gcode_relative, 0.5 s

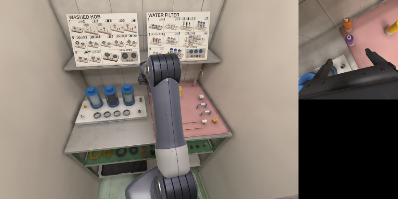R 672 -186 189, 40 -24 -88, -51 -86 0, 106. Base. Camera 15 118 738, 64 -30 -70, -43 -90 0

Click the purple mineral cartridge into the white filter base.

G91 G1 X35.8 Y-38.4 Z-46.7 A-2.7 B-5.1 C-0.8 S105.9
